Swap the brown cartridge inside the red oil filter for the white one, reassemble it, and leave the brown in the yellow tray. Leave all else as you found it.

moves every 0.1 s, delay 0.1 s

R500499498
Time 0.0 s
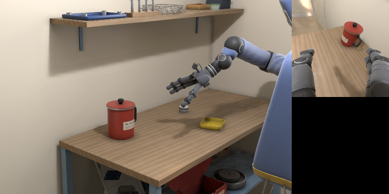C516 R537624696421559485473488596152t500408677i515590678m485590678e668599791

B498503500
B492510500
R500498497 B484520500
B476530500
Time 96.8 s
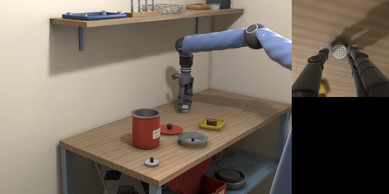C516 R555663798500600499556501583056t500454689i515532691m485534692e628555714

Rt500504500
Rt500504500
Rt500504500
Rt500504500
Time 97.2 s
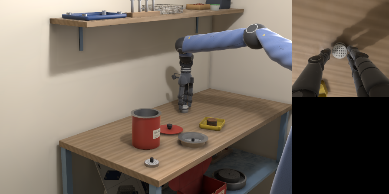C516 R555663798500600499556501583052t500458689i515532691m485534692e628555714

Rt500504500
Rt500504500
Rt500504500
Rt500504500
Rt500504500i500501500
hold
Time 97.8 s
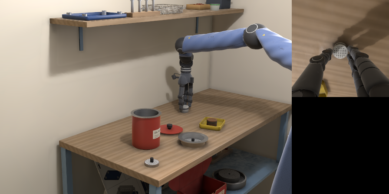C516 R555663798500600499556501583047t500463689i515532691m485534692e628555714

Rt500504500i500501500m500501500
hold
Ri500499500
Rm500497500
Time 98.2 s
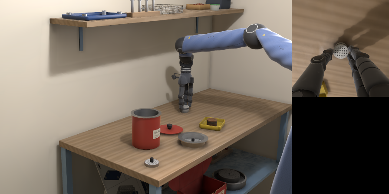C516 R555663798500600499556501583047t500466689i515535692m485535692e628555714

hold
hold
Rm500497500
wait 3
Ri500499500
R501497498
R501492498i500500499
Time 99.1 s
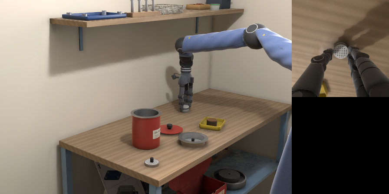C516 R555663798500600499556501583046t500466689i515535692m485533692e628555714

R501486498i500501500
R500483498
R500485498
R501491498
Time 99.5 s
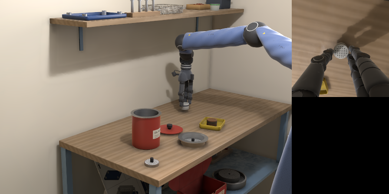C516 R555657798500600499556501583047t500466689i515537692m485534692e628553713

hold
hold
hold
R500491481500499500500
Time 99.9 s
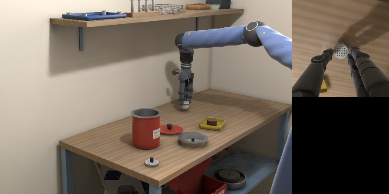C516 R555656798500600499556501583047t500466689i515536692m485534692e628552713

R499484464501497500500
R499478454501496501500
R498477449500495501500
R497478448499495501500
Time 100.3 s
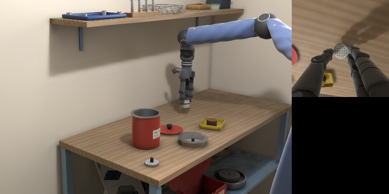C516 R554650784499600500552501585046t500466689i515536692m485534692e639543714

R496478447499495500500
R497478448499494500500e516481496
R495477448499494500500
R491477449499495500500
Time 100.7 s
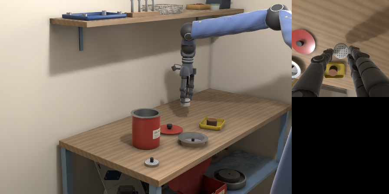C516 R553642762498600500545500589046t500466689i515536692m485534692e651533713

R484478450499495501500
R476478454499494501500
R470479458499494500500
R465480460500495500500
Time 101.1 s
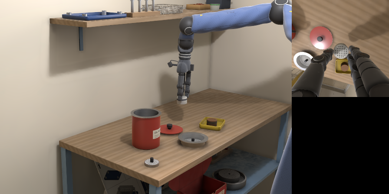C516 R545633742497600500538501593046t500466689i515536692m485534692e653527710

R463480460500495500500e469490485
R464480461499495500500e470490484
R465481461500495501500e470491484
R466483459500495501500
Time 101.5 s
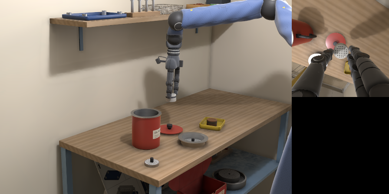C516 R529625726497600500531501595046t500466689i515536692m485534692e641521704

R469487456500494501500
R472491453500494501500
R475495450500495501500
R478497449500495501500
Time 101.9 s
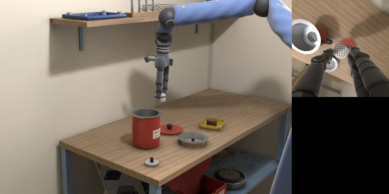C516 R516621707496600500523501597046t500466689i515536692m485534692e630517697

R479498448500495501500
R479498448500495501500
R479499449500495500500
R481498454500495500500e478498485
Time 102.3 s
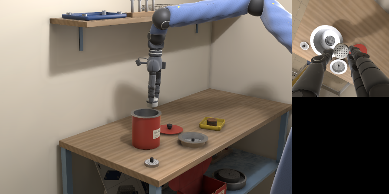C516 R506620685495600501515500599046t500466689i515536692m485534692e621516692

R485498463499496501500e483498488
R492498478e491501495
Re496503500
R501499499500500500500
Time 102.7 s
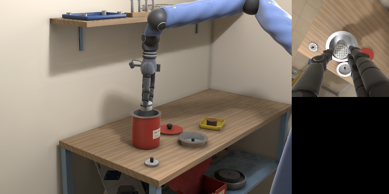C516 R500620673495600500511500599046t500466689i515536692m485534692e614514687

hold
R500500498
R500506500501500503500
R502513502501500505500
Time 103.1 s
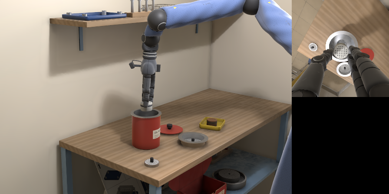C516 R500621673494600500511500599046t500466689i515536692m485534692e614514687

R502521503501500504500
R501527501
R499527498
R500522497
